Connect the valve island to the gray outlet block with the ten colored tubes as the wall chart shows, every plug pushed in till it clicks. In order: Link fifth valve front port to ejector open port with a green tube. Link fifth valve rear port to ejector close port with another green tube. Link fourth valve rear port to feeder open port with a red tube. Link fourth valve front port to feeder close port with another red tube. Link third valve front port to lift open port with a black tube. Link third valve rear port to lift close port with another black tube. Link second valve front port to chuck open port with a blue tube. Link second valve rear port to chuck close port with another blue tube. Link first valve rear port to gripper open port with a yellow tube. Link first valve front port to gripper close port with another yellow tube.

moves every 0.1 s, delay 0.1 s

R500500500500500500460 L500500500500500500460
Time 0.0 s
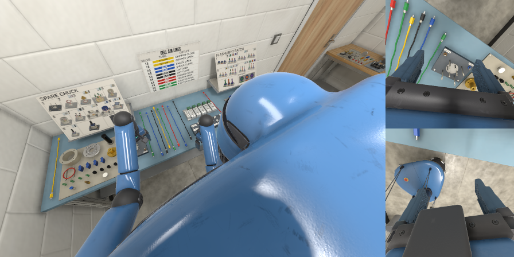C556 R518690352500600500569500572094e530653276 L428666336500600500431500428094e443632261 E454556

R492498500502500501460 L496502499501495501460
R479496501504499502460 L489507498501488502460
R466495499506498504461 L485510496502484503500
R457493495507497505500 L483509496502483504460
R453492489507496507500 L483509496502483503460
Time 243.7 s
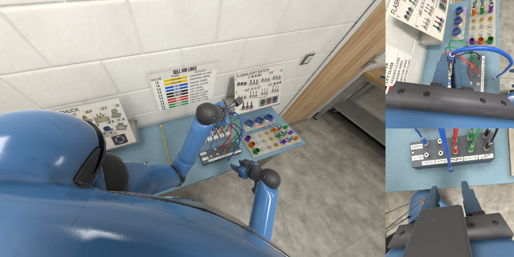C555 R561677315477582553592500540045e551652211 L546617355557563554528547416013e481646291 E522555

hold
hold
hold
hold
hold
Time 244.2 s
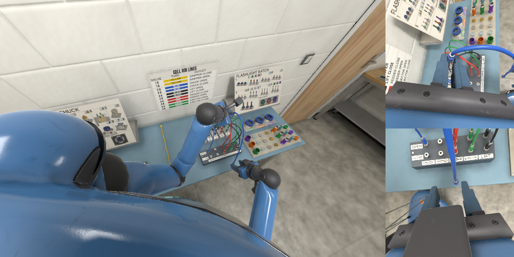C555 R561677315477582553592500540045e551652211 L546617355557563554528547416013e481646291 E522555

hold
hold
hold
hold
hold
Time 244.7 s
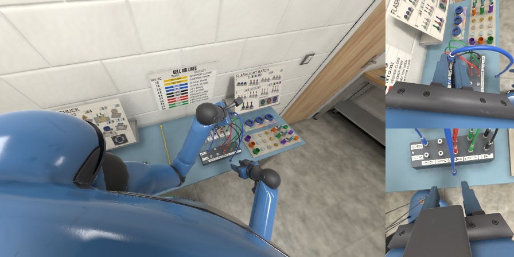C555 R561677315477582553592500540045e551652211 L546617355557563554528547416013e481646291 E522555

hold
hold
hold
hold
hold
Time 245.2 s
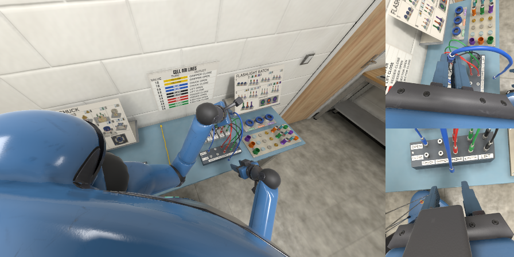C555 R561677315477582553592500540045e551652211 L546617355557563554528547416013e481646291 E522555

hold
hold
hold
hold
hold
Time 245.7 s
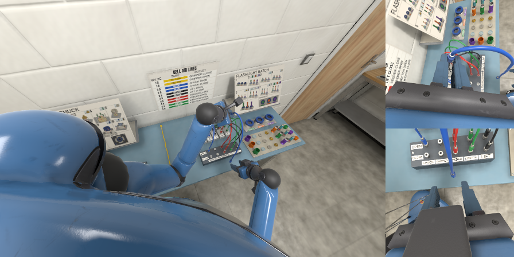C555 R561677315477582553592500540045e551652211 L546617355557563554528547416013e481646291 E522555

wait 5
R499512509
R499524518
R498527521
R496526519
R496520514
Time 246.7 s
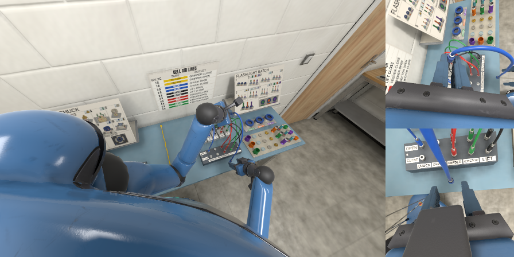C555 R561685321477582552592500540045e553653215 L546617355557563554528547416013e481646291 E522555

R496513508501501499460
R498507504501501499460
R499503501500500500460
R500500500500500500463
R500500500500500500500
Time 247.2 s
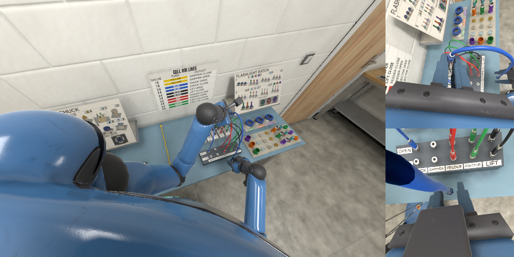C555 R559692326478582553592499539022e554653217 L546617355557563554528547416013e481646291 E522555

hold
hold
hold
hold
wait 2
R496500501 L492510505497501500500
